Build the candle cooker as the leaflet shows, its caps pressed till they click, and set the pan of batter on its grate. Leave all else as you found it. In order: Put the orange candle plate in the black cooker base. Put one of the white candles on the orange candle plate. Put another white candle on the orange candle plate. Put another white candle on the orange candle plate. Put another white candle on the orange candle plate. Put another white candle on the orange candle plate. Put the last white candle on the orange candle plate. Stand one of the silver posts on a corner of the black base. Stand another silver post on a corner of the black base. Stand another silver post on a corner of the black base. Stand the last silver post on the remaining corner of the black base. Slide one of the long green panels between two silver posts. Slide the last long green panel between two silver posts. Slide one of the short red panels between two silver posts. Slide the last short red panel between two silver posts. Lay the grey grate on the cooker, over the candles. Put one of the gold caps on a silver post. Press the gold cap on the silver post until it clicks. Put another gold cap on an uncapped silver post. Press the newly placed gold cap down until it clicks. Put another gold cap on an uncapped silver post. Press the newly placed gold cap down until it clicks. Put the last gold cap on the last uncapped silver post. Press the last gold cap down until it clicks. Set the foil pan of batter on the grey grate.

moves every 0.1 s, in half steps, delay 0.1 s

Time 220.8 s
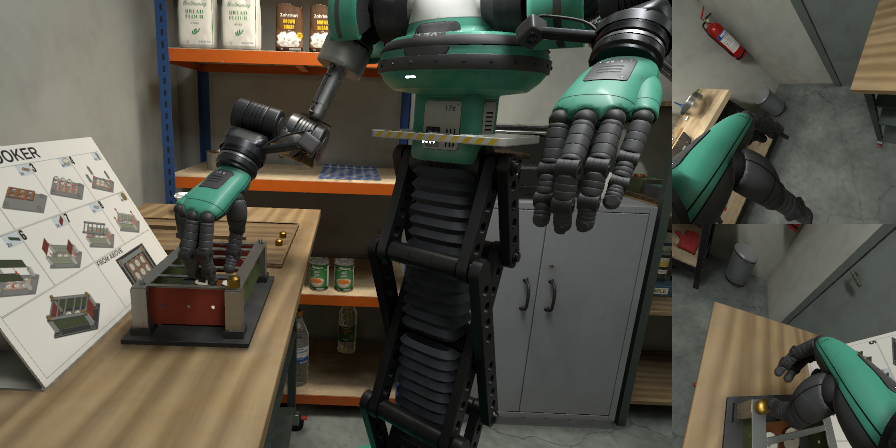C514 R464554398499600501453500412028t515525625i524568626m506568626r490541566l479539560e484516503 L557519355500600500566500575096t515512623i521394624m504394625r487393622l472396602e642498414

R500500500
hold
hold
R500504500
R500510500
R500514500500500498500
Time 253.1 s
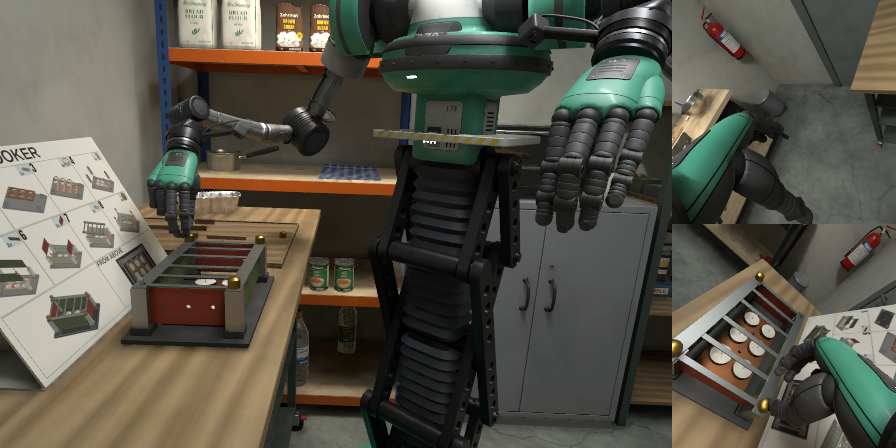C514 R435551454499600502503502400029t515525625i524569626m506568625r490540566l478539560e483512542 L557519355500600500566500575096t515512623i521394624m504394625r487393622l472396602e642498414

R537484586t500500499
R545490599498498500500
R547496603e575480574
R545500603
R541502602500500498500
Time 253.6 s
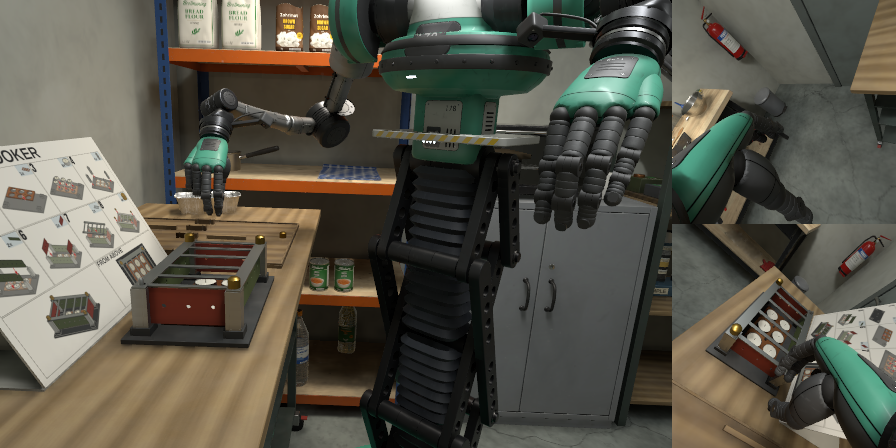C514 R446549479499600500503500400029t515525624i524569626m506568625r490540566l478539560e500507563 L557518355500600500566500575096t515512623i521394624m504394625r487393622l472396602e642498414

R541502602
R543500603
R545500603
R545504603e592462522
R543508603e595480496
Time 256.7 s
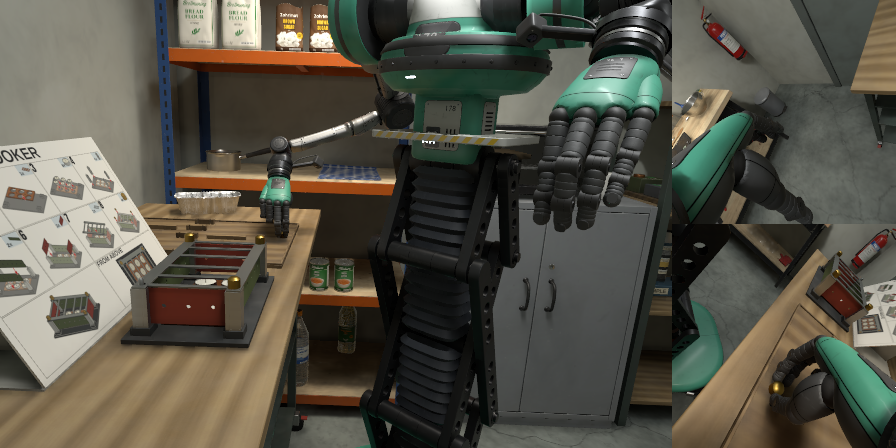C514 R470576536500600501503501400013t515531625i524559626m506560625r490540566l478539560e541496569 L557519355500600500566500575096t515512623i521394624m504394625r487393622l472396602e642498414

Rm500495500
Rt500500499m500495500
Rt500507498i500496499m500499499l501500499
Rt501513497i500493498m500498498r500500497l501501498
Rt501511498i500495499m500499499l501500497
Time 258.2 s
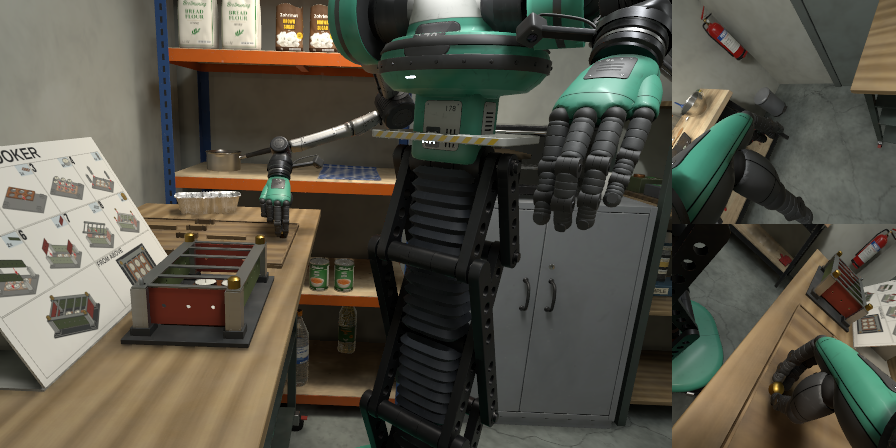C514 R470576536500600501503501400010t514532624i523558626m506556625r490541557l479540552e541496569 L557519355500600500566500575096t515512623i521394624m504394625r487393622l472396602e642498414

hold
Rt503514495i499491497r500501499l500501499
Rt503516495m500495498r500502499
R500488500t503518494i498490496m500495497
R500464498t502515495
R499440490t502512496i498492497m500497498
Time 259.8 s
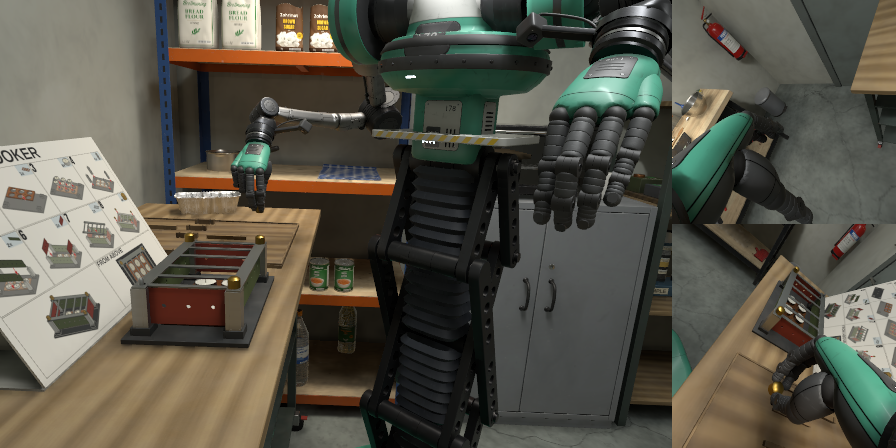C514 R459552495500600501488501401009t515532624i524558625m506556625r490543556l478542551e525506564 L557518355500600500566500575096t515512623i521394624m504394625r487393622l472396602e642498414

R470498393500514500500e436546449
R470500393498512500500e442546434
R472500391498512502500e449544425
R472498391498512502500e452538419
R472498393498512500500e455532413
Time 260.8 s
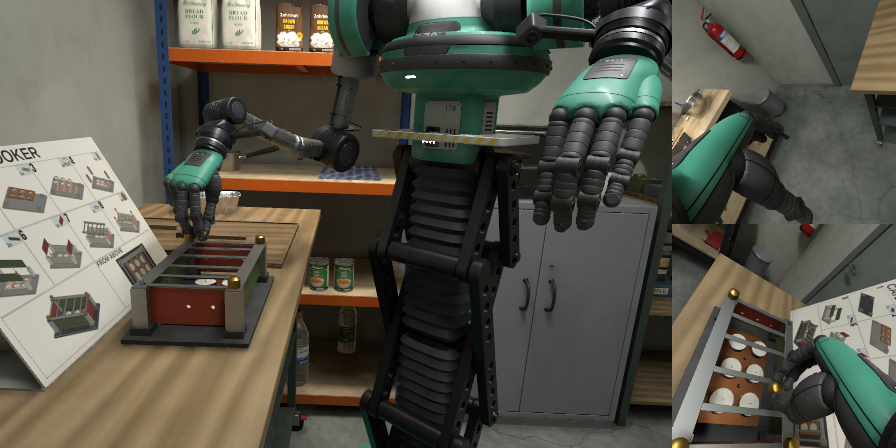C514 R444552436499600501466501406009t515533624i524558626m506556625r490543556l478542551e496521523 L557519355500600500566500575096t515512623i521394624m504394625r487393622l472396602e642498414

R472500391498512500500e446484422
R474500394498512502500e441476428
R475500398498512502500e445468430
R479504418498510500500e458470440
R485512446498506500500e477480457
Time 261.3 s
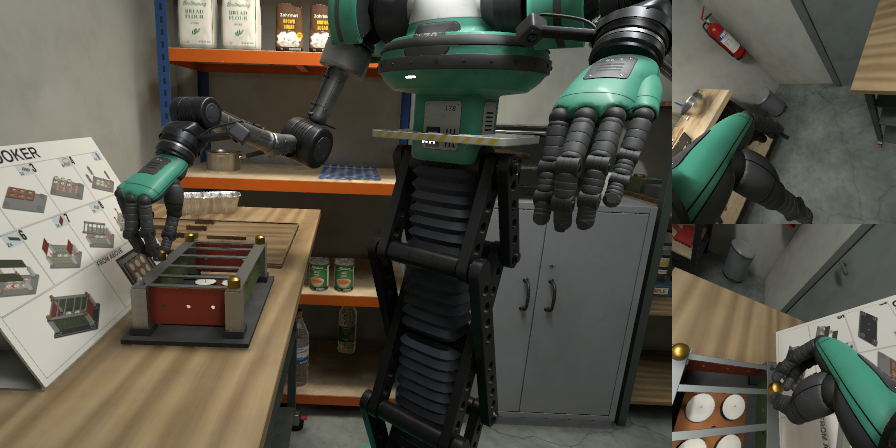C514 R437552408498600501456500410009t515533624i525558626m506555625r490543556l478542551e482514503 L557518355500600500566500575096t515512623i521394624m504394625r487393622l472396602e642498414

R494514471498504500500
R500508488
Rt503513496m500497498
R502502502t502511497i497490496m500498499
hold
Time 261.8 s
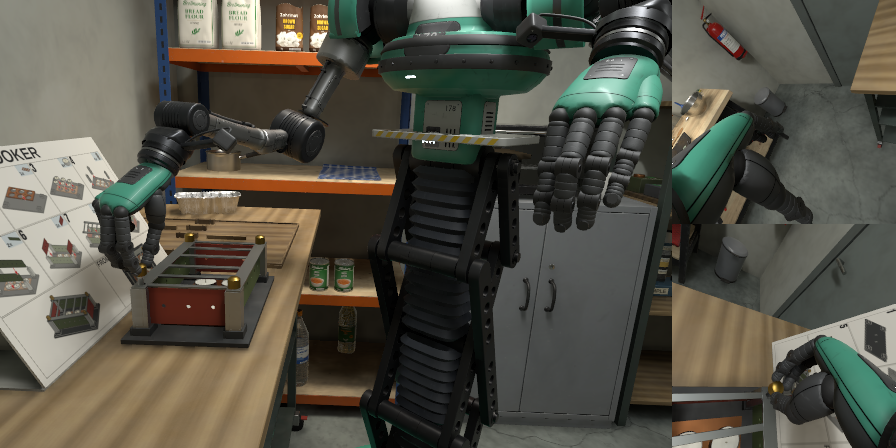C514 R435554402499600500454500411009t515533624i525558626m506555625r490543556l478542551e481513500 L557519355500600500566500575096t515512623i521394624m504394625r487393622l472396602e642498414

R500502502
R497506504t503512497
R497510506
R497510504
R500510500
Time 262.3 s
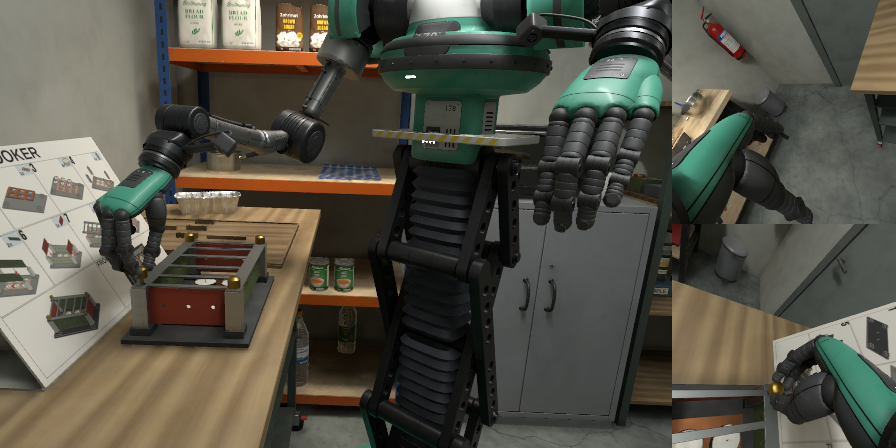C514 R435556403499600500454500411010t515532625i524558625m506555625r490543556l478542551e481514501 L557519355500600500566500575096t515512623i521394624m504394625r487393622l472396602e642498414

R500510500502500500500
R500508500
R500504500500500500500
hold
hold
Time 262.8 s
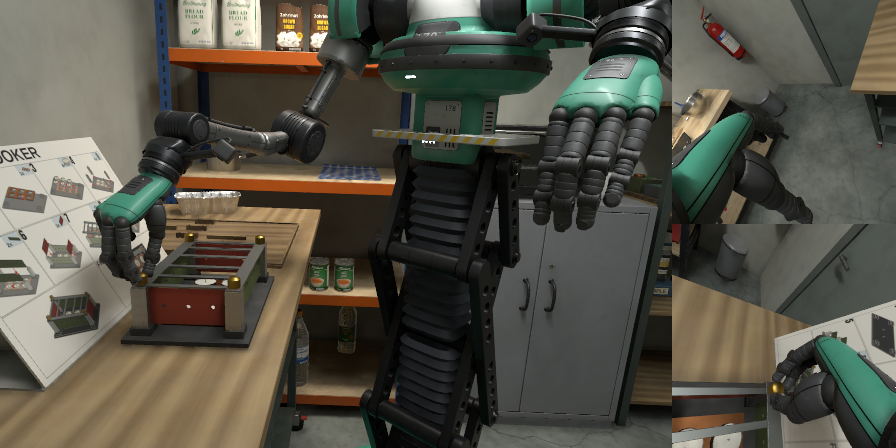C514 R435558403499600501454500411010t515532625i524558625m506555625r490543556l478542551e481514500 L557519355500600500566500575096t515512623i521394624m504394625r487393622l472396602e642498414

R500500500t502508498i499494498m500499500
Rt500502500i500499500m500499500
Rt500499500i500501500m500501500
Rt500499500i500501500m500502500
Rt500498500i500502500m500503500
Rt500498500i500502500m500503500
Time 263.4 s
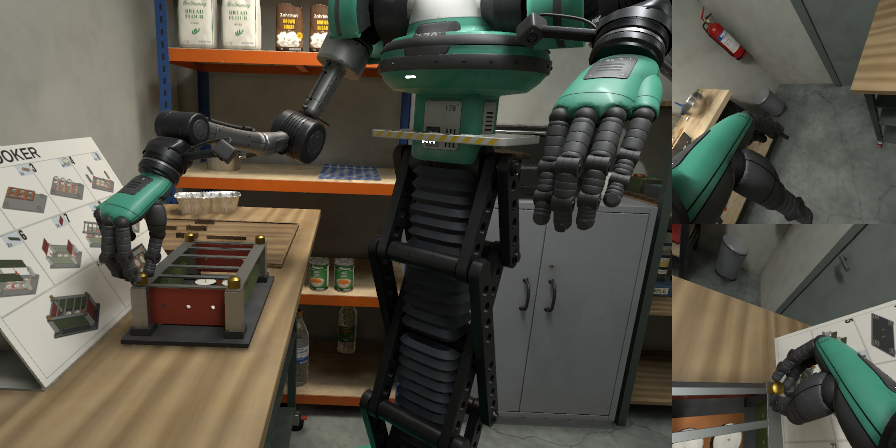C514 R435558403499600501454500411014t515530625i524560626m506558625r490543556l478542551e481514500 L557519355500600500566500575096t515512623i521394624m504394625r487393622l472396602e642498414

Rt500494500i499507500m500509500r500499502l500499501
Ri499508499m500509500r501497503l501497503
Rt500497500i500506500r500498506l501498505
Rm500503500r500499504l501499503
Rl500500502
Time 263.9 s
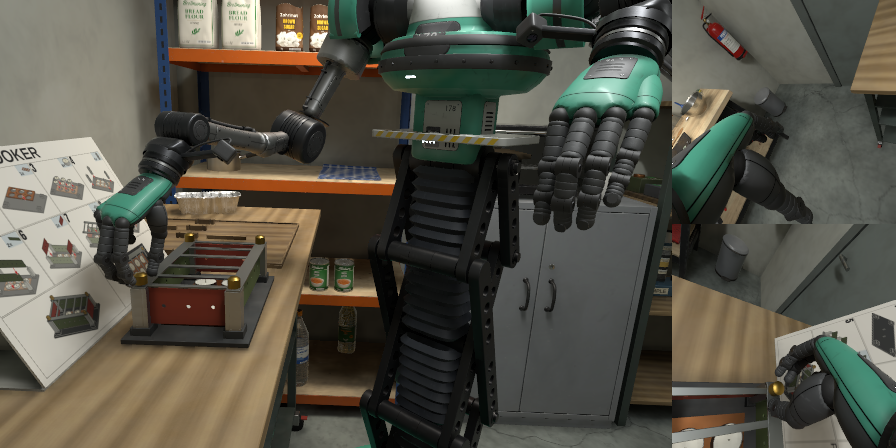C514 R435558403499600501454500411028t514525625i524568625m506567625r490540561l479539555e481514500 L557519355500600500566500575096t515512623i521394624m504394625r487393622l472396602e642498414

Rr500500502l500501503
hold
Rr500500502
Rr500500502l500500501
Rr500500502
Rr500500502
R500496500l501500501
R500488500
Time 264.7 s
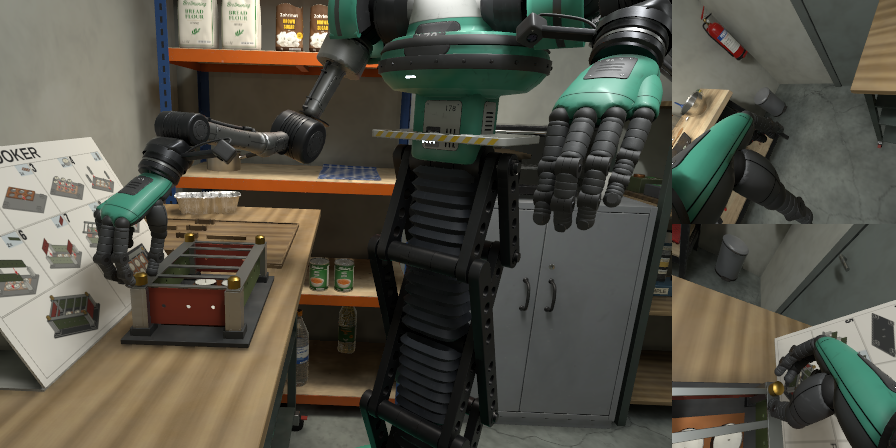C514 R435558403499600501454500411028t514525625i524568626m506568625r490540565l478540559e481514500 L557519355500600500566500575096t515512623i521394624m504394625r487393622l472396602e642498414

R498480498l501499501
R495478491e483490494
R490480483e477484489
R487488476e476480483
R487498476
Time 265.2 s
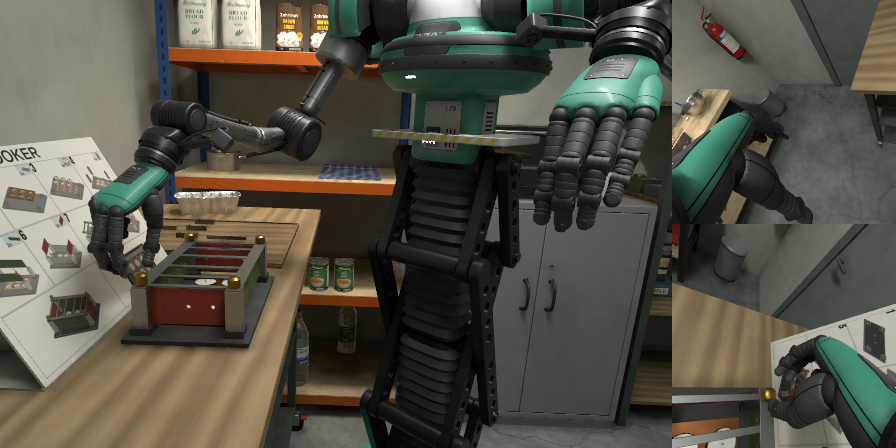C514 R434553400499600501454500411028t514525625i524568626m506568625r490540566l479539560e477511498 L557518355500600500566500575096t515512623i521394624m504394625r487393622l472396602e642498414

R492504485
R497506494
hold
hold
hold
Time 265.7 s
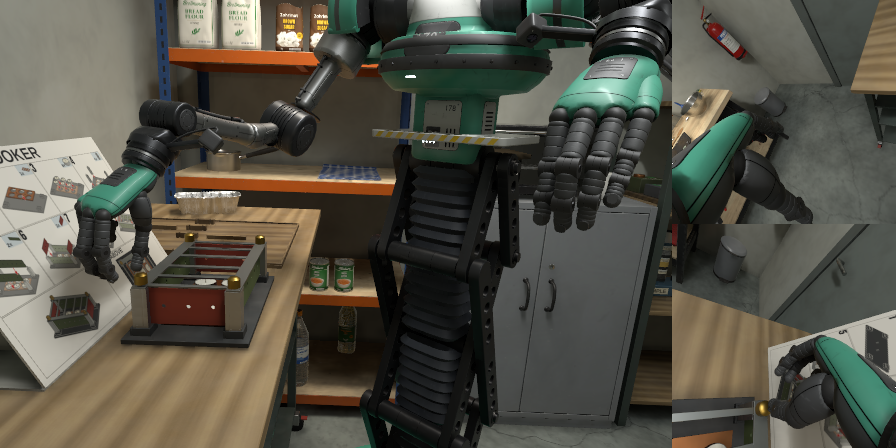C514 R432554398499600501454500411028t514525625i524568626m506568625r490540566l479539560e477509496 L557519355500600500566500575096t515512623i521394624m504394625r487393622l472396602e642498414

hold
R500502498
R500508498
R500514498500500498500
R500516500
R500522502
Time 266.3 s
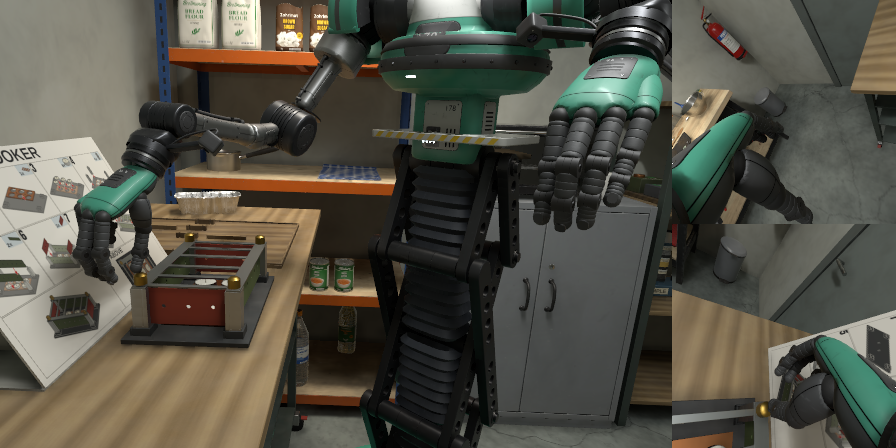C514 R432555397499600501454500411029t514524625i524568626m506568625r490540566l479539560e477509495 L557518355500600500566500575096t515512623i521394624m504394625r487393622l472396602e642498414

R500528502t502501500
R500532502
R499534504t502501500
R499534504t502501500
R499536504
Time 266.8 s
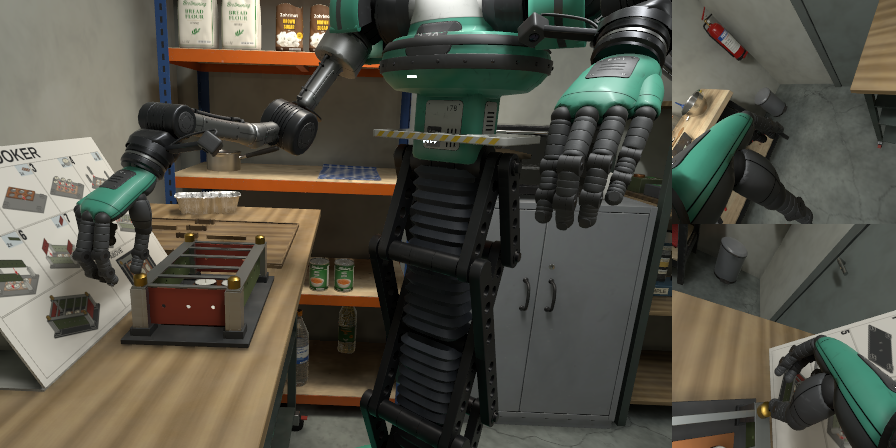C514 R432555397500600501454501411028t514525624i524568626m506568625r490540566l479539560e477509494 L558518356500600500566500575096t515512623i521394624m504394625r487393622l472396602e642498414

hold
R499538504t503502500
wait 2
Rt503502501
hold
Rt504502502
R499532504
R499520504
R499514504
R500518502
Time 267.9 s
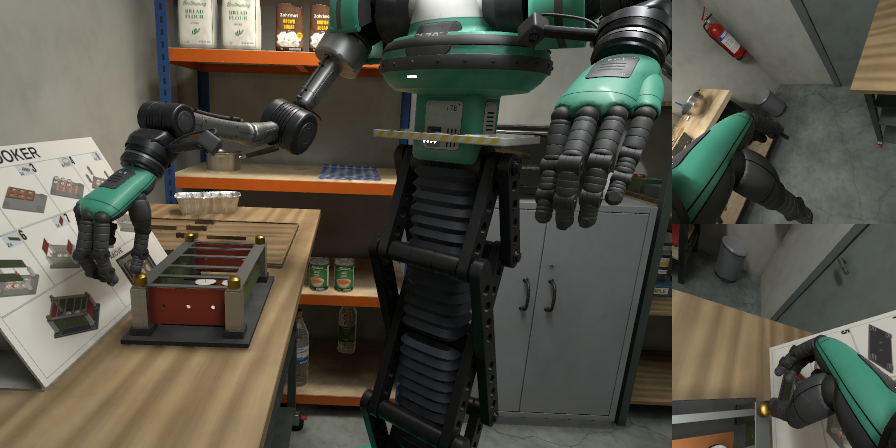C514 R432555397500600502454501411027t515526625i524568626m506568625r490540566l479539560e476509495 L557518356500600500566500575096t515512623i521394624m504394625r487393622l472396602e642498414

R500526502
R502530502
R501536504t502500500
R502540502
R500542502t503500500
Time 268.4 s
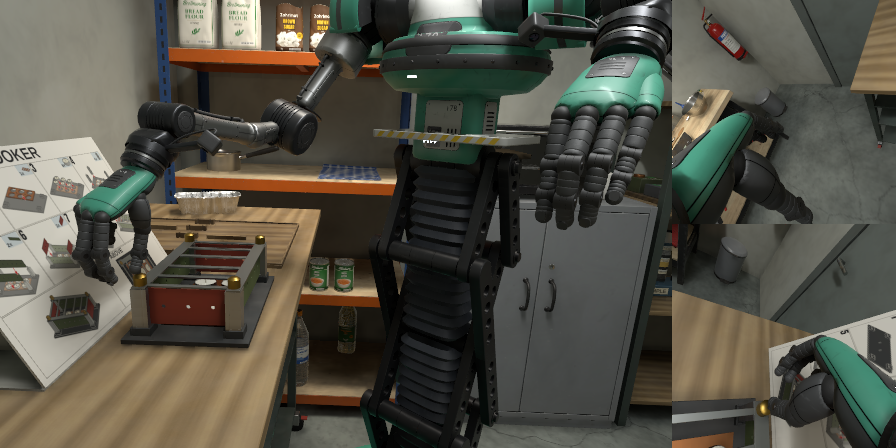C514 R432555397499600501454500411028t515526625i524568626m506568625r490540566l479539560e476509494 L558518356500600500566500575096t515512623i521394624m504394625r487393622l472396602e642498414

R500544502
R499546504t503501500
Rt503502500
R501548504
hold
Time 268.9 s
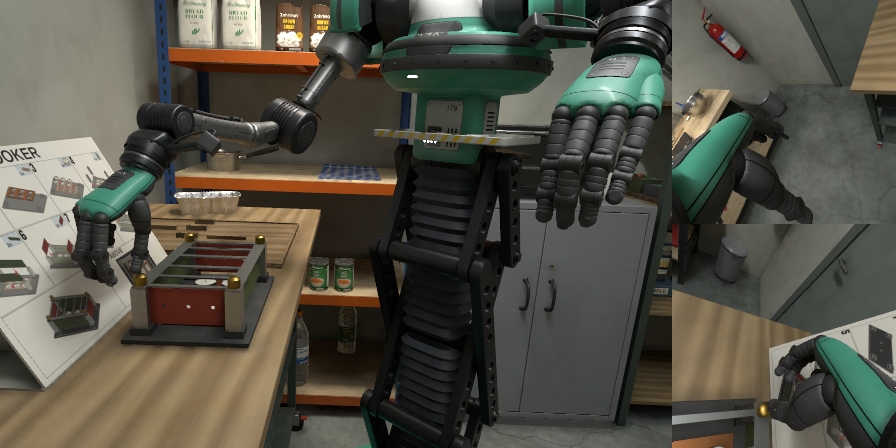C514 R432555397500600501454501411029t514524624i524568626m506568625r490540566l479539560e476508494 L558518356500600500566500575096t515512623i521394624m504394625r487393622l472396602e642498414

Rt504503501
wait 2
R498492500
R499480504t504504501
R498482500t501501500
Rt498499500
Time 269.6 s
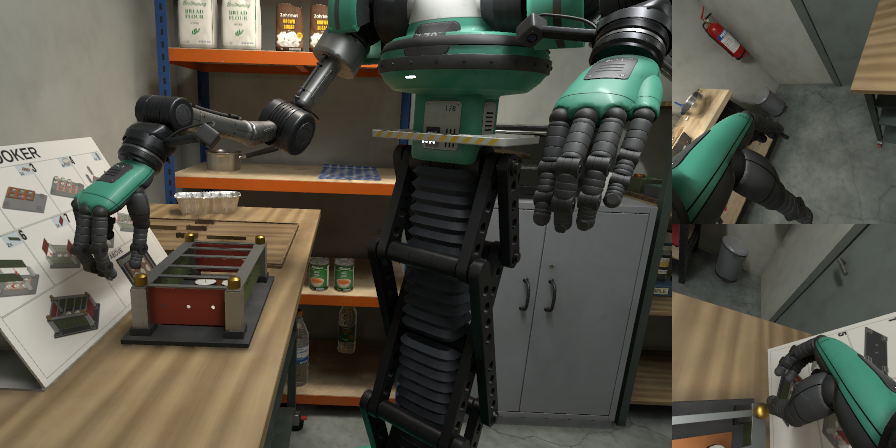C514 R432553397500600502454502411026t518528625i524568626m506568625r490540566l479539560e476509495 L557519355500600500566499575096t515512623i521394624m504394625r487393622l472396602e642498414

R503494504t497498500 L503496504
Rt498498500
hold
Rt499495500i500505501m500503501r500500501
Rt499485501i499518502m500512502r500498512l500499504
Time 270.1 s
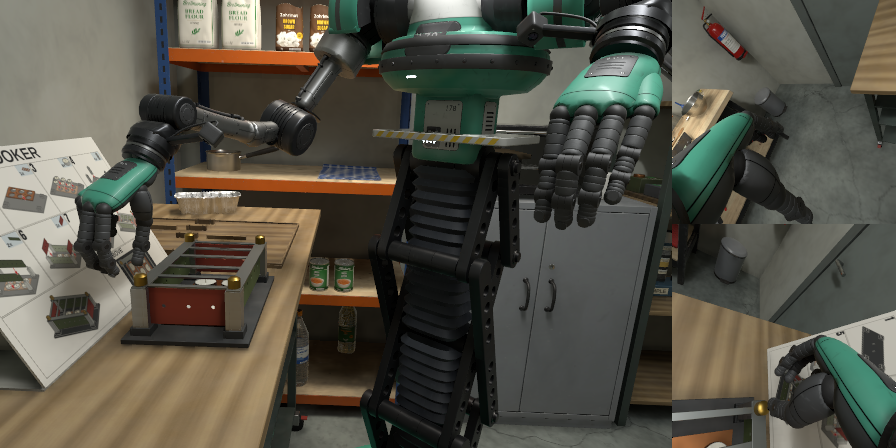C514 R432552398499600501454501411030t515524625i524569626m506568625r490540566l479539560e476509496 L557518355500600500566500575096t515512623i521394624m504394625r487393622l472396602e642498414

Rt499472500i498529500m499525502r499508537l500501526
Rt500469498i497529498m498531500r496541553l497524546
Rt501477497m498526498r498568540l493560538
Ri499509498r499551517l493559516
Rr500526500l497536497
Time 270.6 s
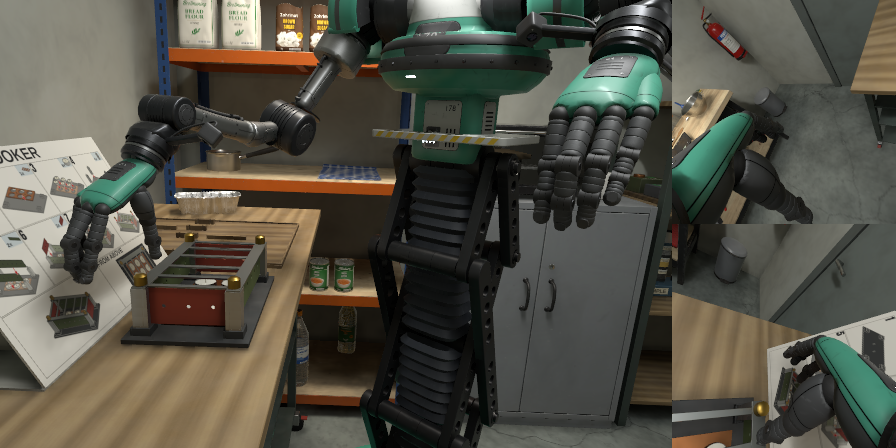C514 R432552398499600501454501411096t515489623i521605625m504605626r487597624l473589609e476509495 L557518355500600500566500575096t515512623i521394624m504394625r487393622l472396602e642498414

Rr500510498l500513495
R500498502t500507501i500497501m500497500r500501499l500489503
R500484512500504502500t500513501i500492501m500491500r500493499l500493503
R501468526500508502500t499516501i500488501m500488500r500489500l500494503
R501464555497516504500t499513500m500488500r500489500l500495501
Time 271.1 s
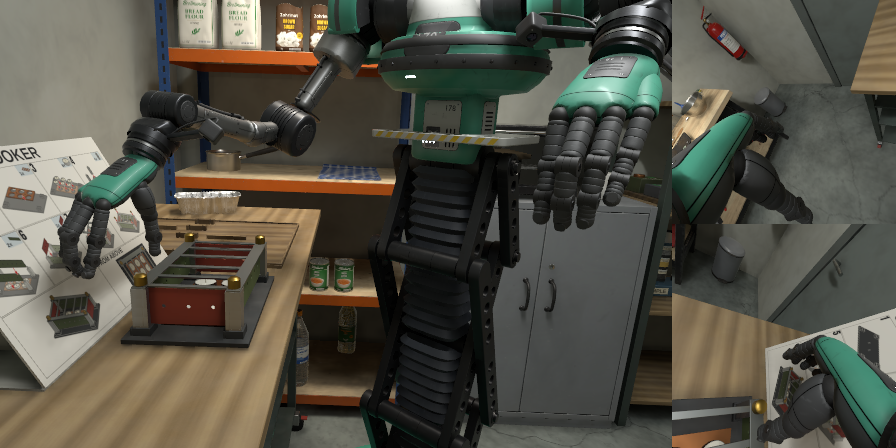C514 R432549400499600501451500413082t515500624i521596627m504598625r488597622l472592608e476510498 L557518355500600500566500575096t515512623i521394624m504394625r487393622l472396602e642498414

R499470581497522504500t500513500i500495498m500488500r500488500l500488501
R499480599497528504500t500514500i500494499m500488500r500489500l500486501
R500486607497532506500t500513500i500490499m500488500r500489500l500488500
R499494611497532506500t500510500i500488500m500488500r500488500l500495500
R499498613497532506500t500503500i500488500m500488500r500488500l500496500
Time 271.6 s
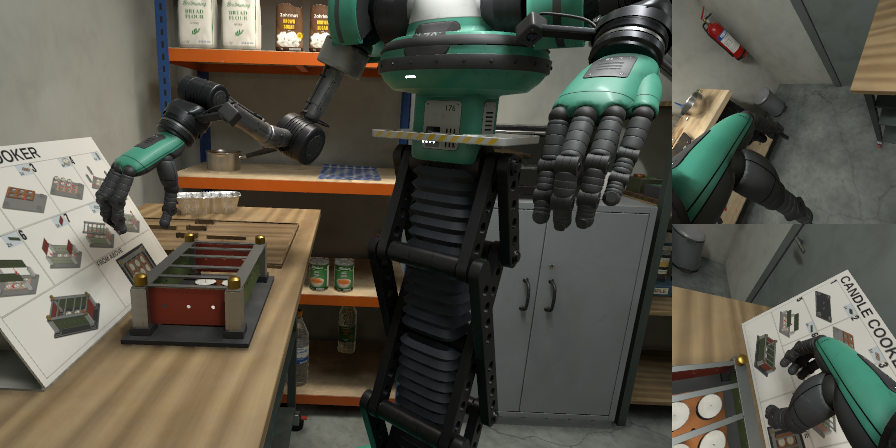C514 R431544425493600498431494428046t515520624i521582625m504579625r488579622l472575609e483517520 L557518355500600500566500575096t515512623i521394624m504394625r487393622l472396602e642498414

R499500611497534506500t500501500i500489500m500495500r500495500
R499500611499534506500t500502500i500495500m500495500r500496500
R499502611499532506500t500499500i500499500m500499500
R499502611499532506500t501512498i500495499m500496499
R499502611497534506500t500502500i500498500m500499500
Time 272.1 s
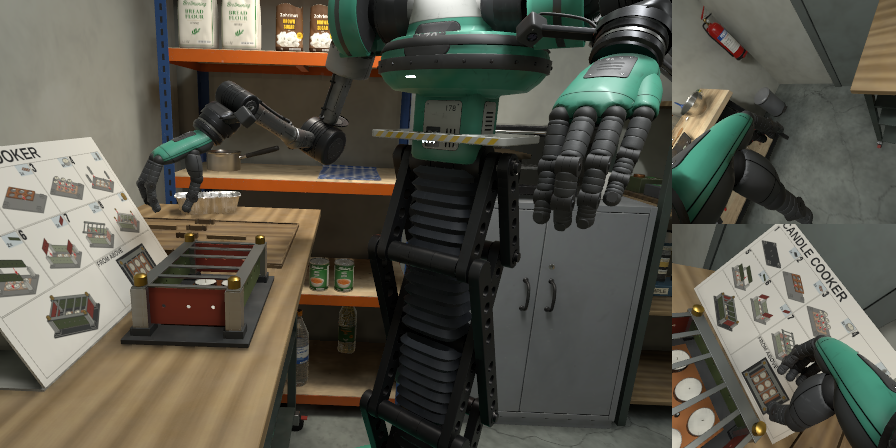C514 R431543454487599498413487452033t515523624i521572625m504571625r488571622l472573609e496517542 L557518355500600500566500575096t515512623i521394624m504394625r487393622l472396602e642498414

R497502611497534506500t501509498i500495499m500497499
R495502610499534506500t500496501i500501501m500501501
R496502608501534506500
R494502608501534506500
R492502610501532508500
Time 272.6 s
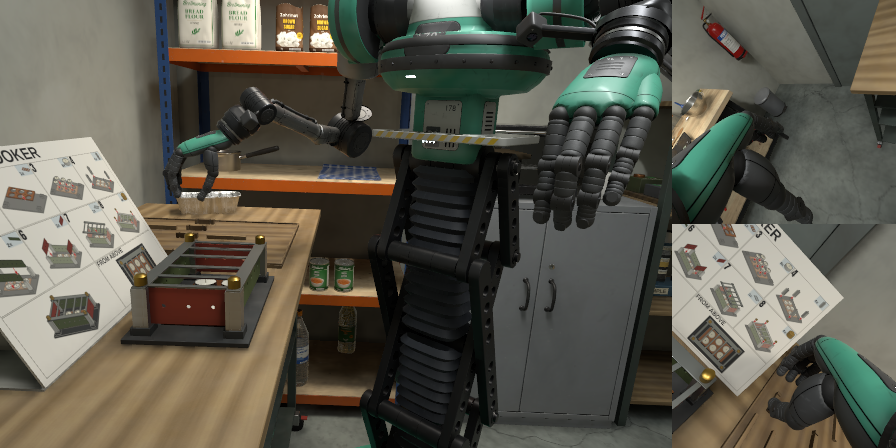C514 R429543484481598500404481481032t515524624i521571626m504570626r488571622l472573609e513513556 L557518355500600500566500575096t515512623i521394624m504394625r487393622l472396602e642498414

R490502610501532508500e556476532
R488502607501534506500e549478523
R486500605501534506500e545484514
R486500605503534506500e534480519
R484502605503532506500e518476529
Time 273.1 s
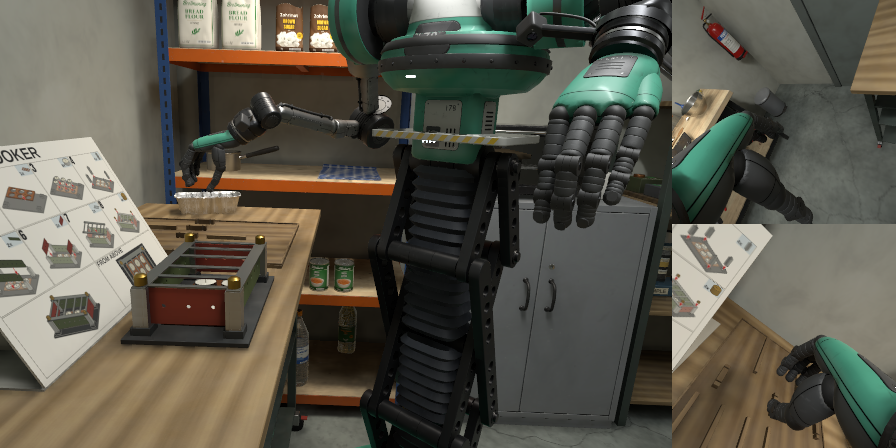C514 R426543513476597507404475510032t515523625i521571626m504571626r488571622l472573609e526507563 L557518355500600500566500575096t515512623i521394624m504394625r487393622l472396602e642498414

R480500604503532506500e515478522
R478500602503532506500e515490506
R479500600503534506500e507492507
R478502602503534506500e501494508
R474500602505532507500e496500501
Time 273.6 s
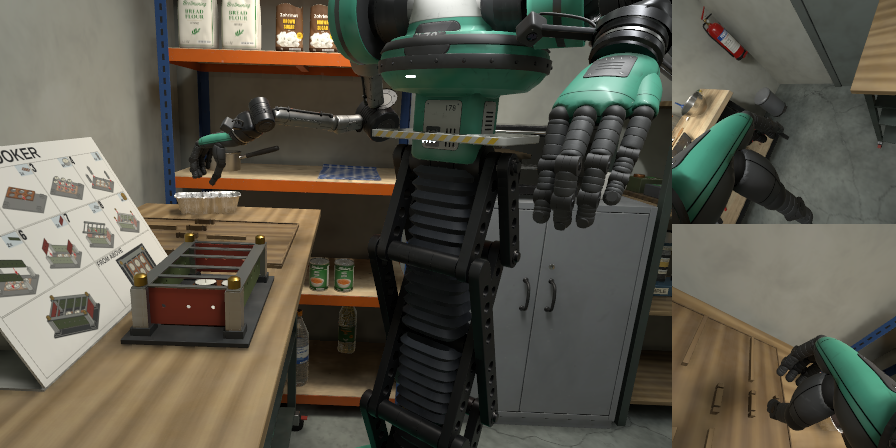C514 R420543541473595517413469537032t515523625i521571626m504571626r488571622l472573609e528504566 L557518355500600500566500575096t515512623i521394624m504394625r487393622l472396602e642498414

R475500600505532507500e493508495
R473500599505532507500e485510492
R473500599505534507500e479512491
R471500599505534507500e473512492
R473506599505532507500e469512494
